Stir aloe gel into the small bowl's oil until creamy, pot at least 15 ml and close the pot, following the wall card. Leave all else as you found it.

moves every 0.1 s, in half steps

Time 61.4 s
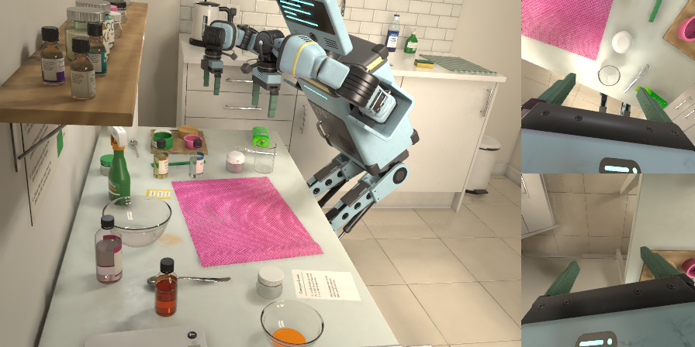C526 R459643739499600500543500410110e487600811 L508623628500600500458500591110e571585585

hold
R500494500e497506499 L500494500e496506498
R500482500e493512497 L500482500e488514496
R500470500e492510495 L500468500e486512497
R500458500e493502493 L500458500498500501500e484504501
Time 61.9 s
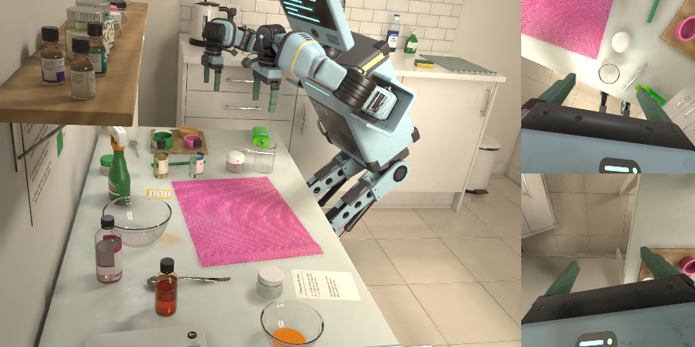C526 R459638739499600499543500410110e486602810 L509617628500600500458500591110e569586585

R500448500e494494490 L502448499e483496504
R500448500e496484490 L500448500e489486505
R500458500e498482494 L500458500500500500500e492482505
R500462500e498482494 L500462500e493480504
R500460500e498480494 L499460498e493478504
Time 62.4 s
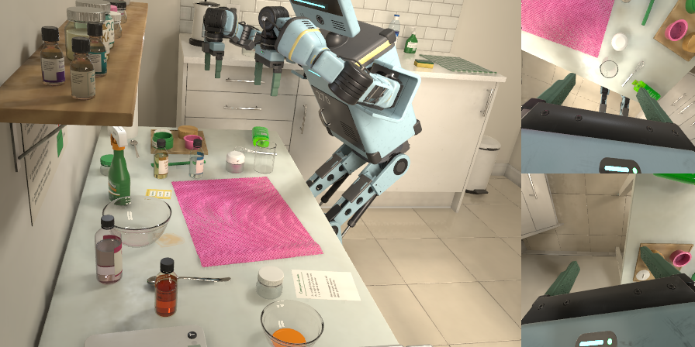C526 R459625740499600499543500410110e485598808 L509605628499600499458500591110e566583586

R500456500499500503500e500478493 L499456498e493476507
R500456500e499478491 L500456500e494474506
R500458500500500500500e497480488 L500456500e497466507
R499464498e496486486 L498464501e500466504
R500476500501500497500e498492489 L500478500e503470501
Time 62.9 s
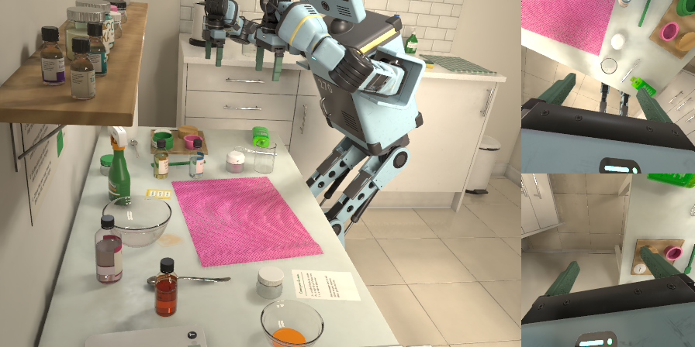C526 R459613739499600499543500410110e484593805 L509593629499600499459500591110e565575588

R500492500e501494494 L499492498e504482500
hold
hold
hold
hold
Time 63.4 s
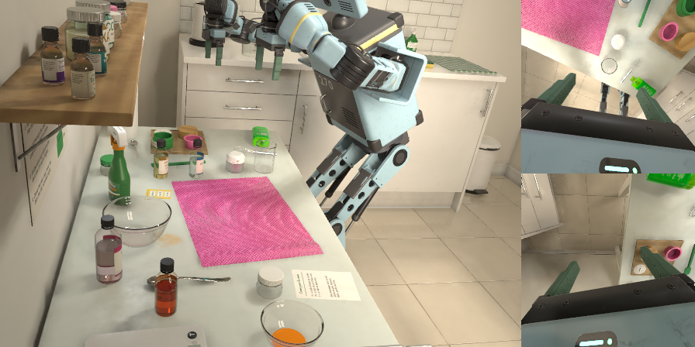C526 R459613739500600499543500410110e485592805 L508593628500600499458500591110e566573588

L518518465502500506494e549496469
L538538429502500511488e597494443
L549546412501500513500e616500440
L545546414502500515494e611514451
L543546416502498515500e605534460
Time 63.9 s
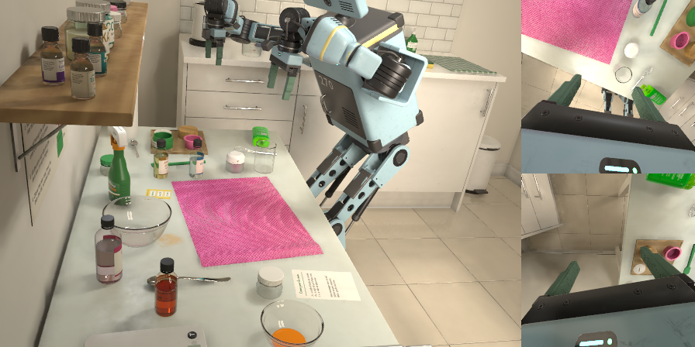C526 R459613739499600499543500410110e485592805 L519604609488599501459494591092e588573576

L543546416501498513493e601538469
L543544416501500513500e604536477
L543542416501500516494
L543544416501500516500
L543544416501500513494
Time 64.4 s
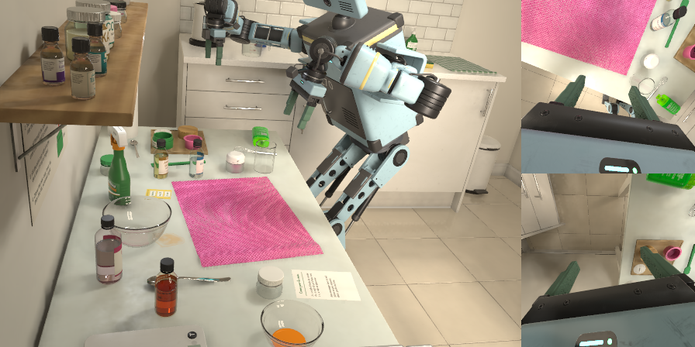C526 R459613739499600499543500410110e485592805 L531616585474597502460487591073e617583571

L543544416501500513500
L543544416500500514494
L543544416500498514500
L542544417501498513494
L541544415502500515500
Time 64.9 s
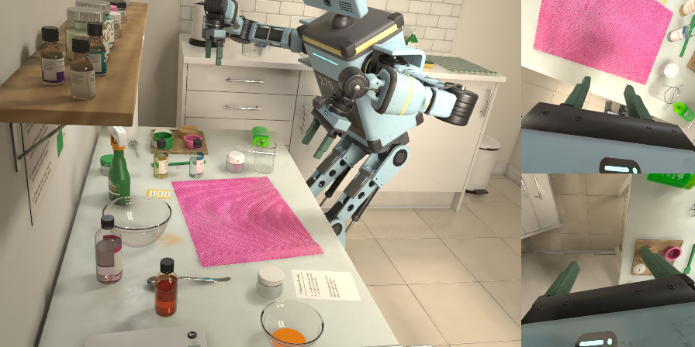C526 R459613740499600499543500410110e485592805 L543629562462592503461481590061e638588575

L542544414502500515493
L545544414500500514500
L543544416500500514494
L543544416502498515500
L541544415502498515494
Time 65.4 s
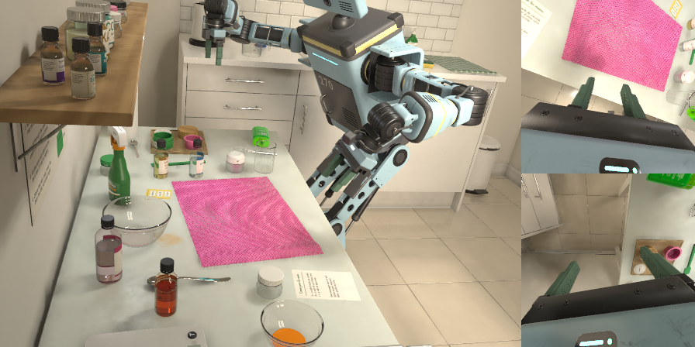C526 R459613740499600499543500410110e485592805 L555641538449586505464474590042e648588579

L542542414500500514500
L543544416500500514494
L543544416501500516500
L539540420500500514500
L524524449
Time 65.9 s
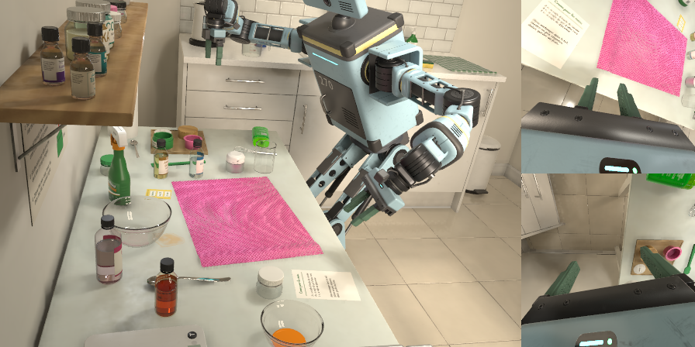C526 R459613739499600499543500410110e485592805 L567653516438578505468469589036e644591577

L508508483499500503500
hold
hold
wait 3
L498500501
hold
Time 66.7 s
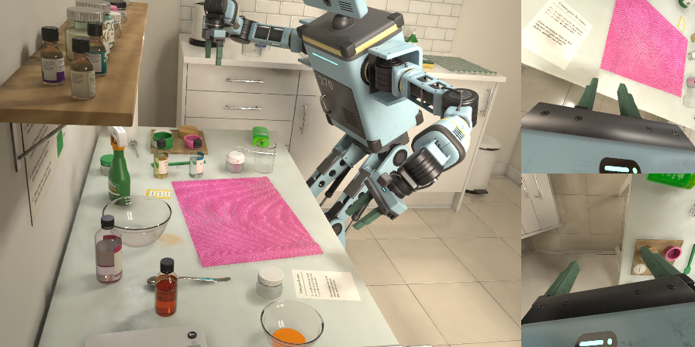C526 R459613739499600499543500410110e485592805 L567653516437578505468469589036e643591576

hold
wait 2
B501503499
B501506498
B502509498
B503511497
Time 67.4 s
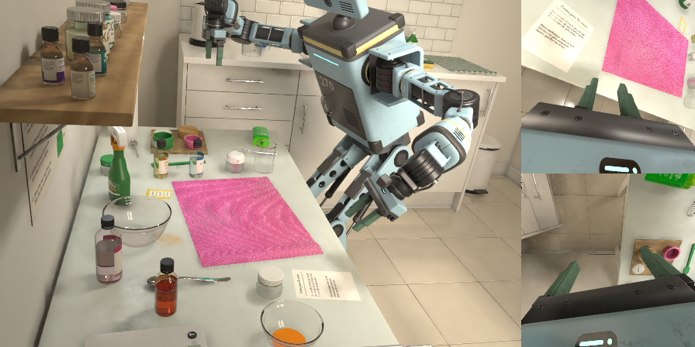C526 R460613737499600499542500409110e485592803 L566653513437578505469469590036e642591574

B504514496
B504517495
B505520494
B505522493
B506524493
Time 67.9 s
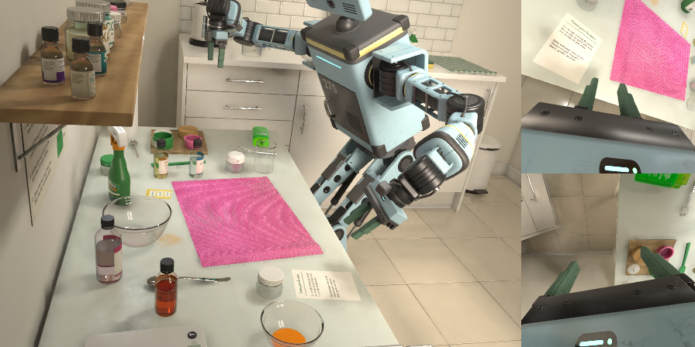C526 R462613731499600499540500408110e489592795 L564653505437578506470469590036e641591563

B507526492
B508529492
B508531491
B508532491
B508534490
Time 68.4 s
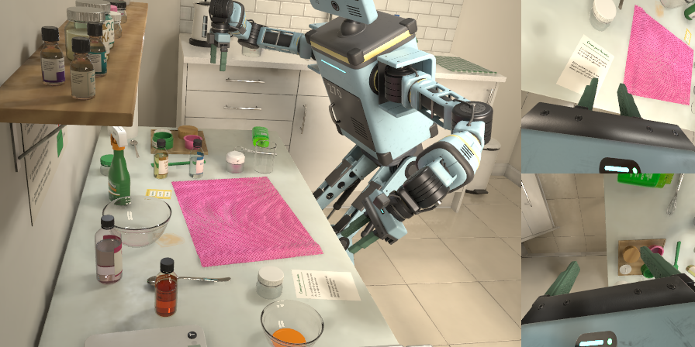C526 R466613718499600499537500407110e494592783 L560653488438578509474469591036e639591546

B509535490
B509536489
B510537489
B510539489
B510539489
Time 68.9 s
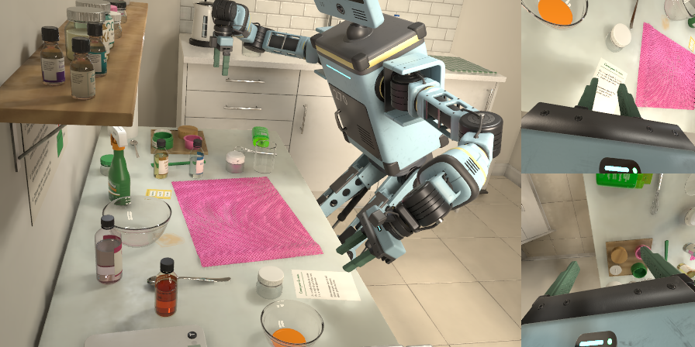C526 R469613703499600499533500406110e501592767 L554653469438578511477469592036e636591524

B510539488
B510539488
B510539488
B510539489
B510538489
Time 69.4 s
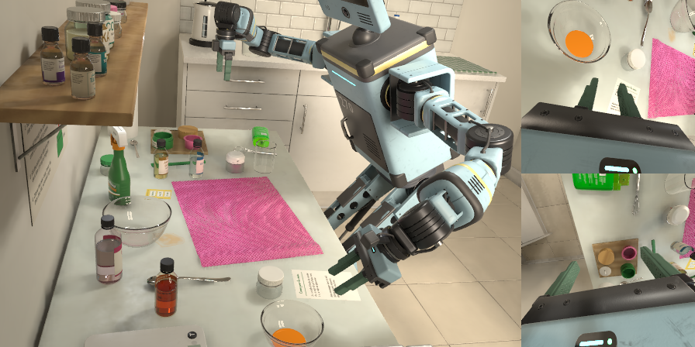C526 R473613687499600499529500404110e507592749 L546653449439578514482469593036e631591501

B509538489
B509537489
B509535490
B509533490
B508532490
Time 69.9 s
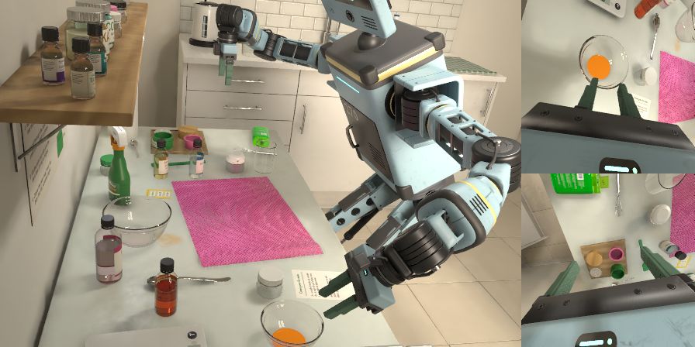C526 R475613672499600499525500403110e512592733 L539653432439578516485469594036e625591480

B508531491
B507529492
B507527492
B506524493
B505522494
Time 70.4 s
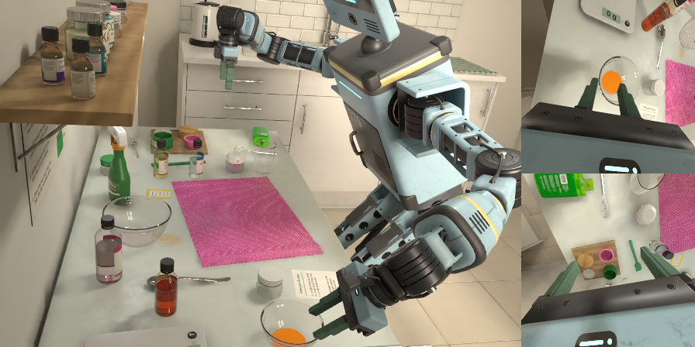C526 R476613661499600500522500402110e515592720 L533653419440578518488469594036e621591463

B505520494
B504517495
B504514496
B503511497
B502509497
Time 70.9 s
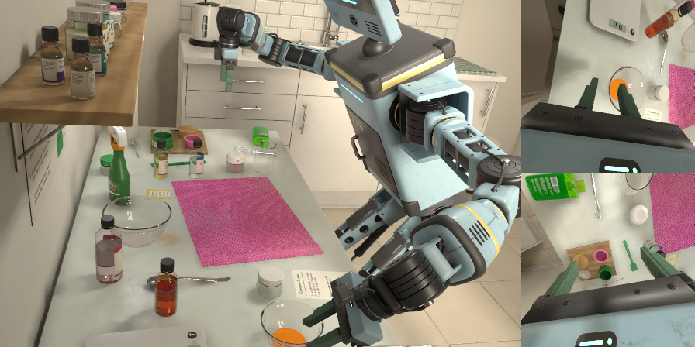C526 R477613655499600500520500402110e517592713 L530653412440578519490469594036e618591454

B501506498
hold
hold
hold
hold
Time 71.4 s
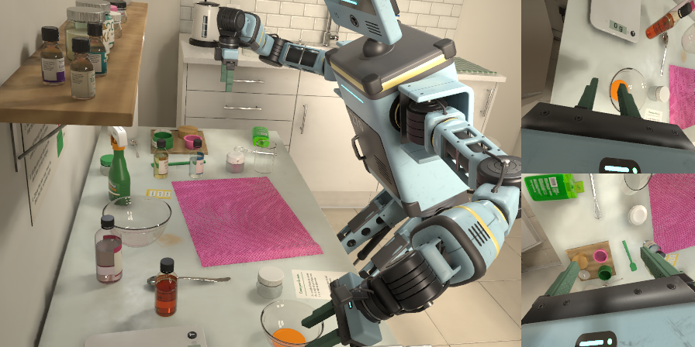C526 R477613654499600499520500402110e517592711 L529653411440578519490469594036e617591452

hold
L484528515500502500500
L468554532
L468562535500502500500
L478554526500502500500
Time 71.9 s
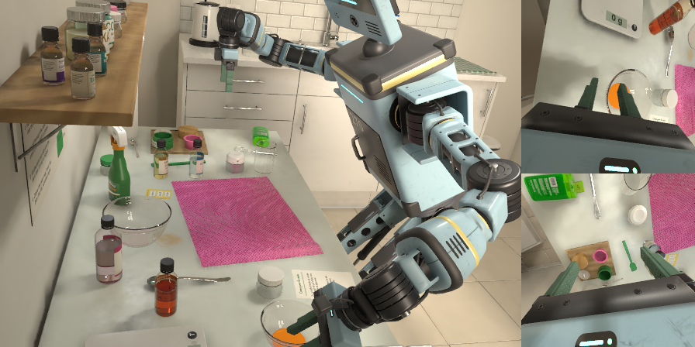C526 R477613654499600500520500402110e517592711 L524664417440578520491469595036e614593452

L490546518
L499538513
L500520507
hold
L500500500
L502500499500500500464
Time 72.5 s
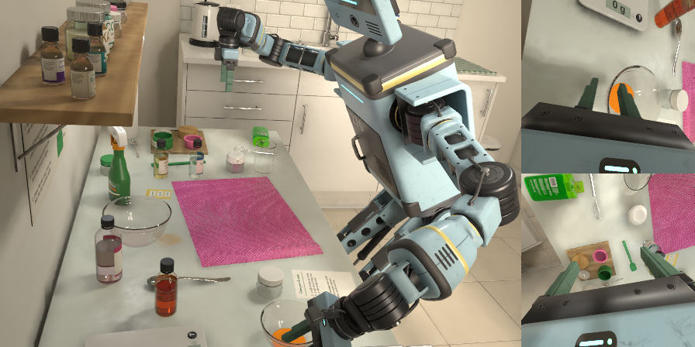C526 R477613654499600499520500402110e517592711 L523670419441578520492469595036e611595452

hold
hold
hold
hold
hold
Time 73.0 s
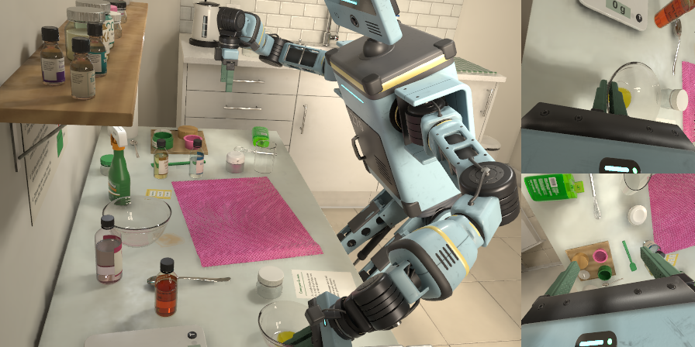C526 R477613654499600499520500402110e517592711 L523670419440578521492469595006e611595452

hold
hold
hold
hold
hold
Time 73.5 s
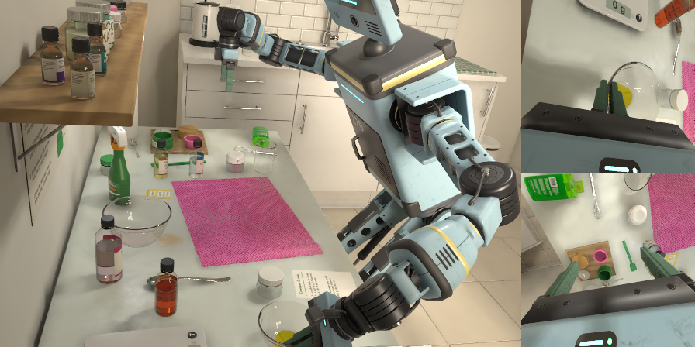C526 R477613654499600500520500402110e517592711 L523670419440578521492469595006e611595452

hold
hold
hold
hold
hold
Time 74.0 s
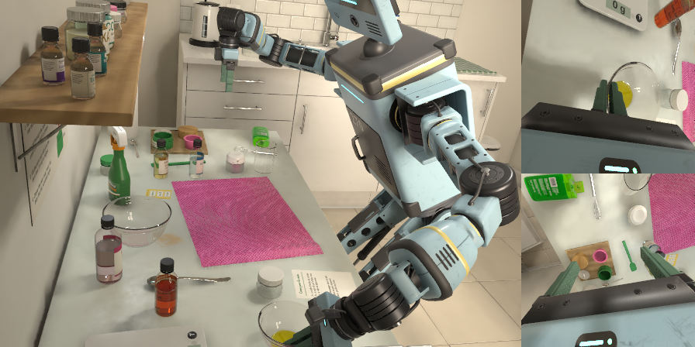C526 R477613654499600499520500402110e517592711 L523670419440578521492469595006e611595452

hold
R521524529498474504495e541492545 L498466504
R543548560495448508491e581488583 L497434514500504500500
R556556573492440510500e602496589 L494424546500510500500
R555558572492438510495e610502580 L489436576500514500500
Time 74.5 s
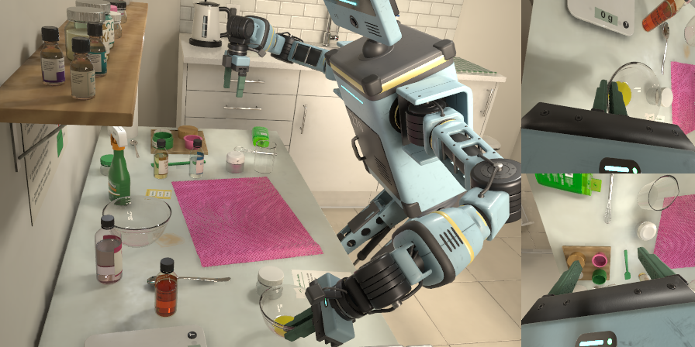C526 R485621664495600496549499413101e531591725 L522660424442578522495469595006e616592452

R551558569494438509500 L484454593500516500500
R551556569494438509500 L484470602503520501500
R555556567493438507500 L485482607503520501500
R556556569490440504500 L486488608500520500500
R556556569488440503500 L484494610500520500500
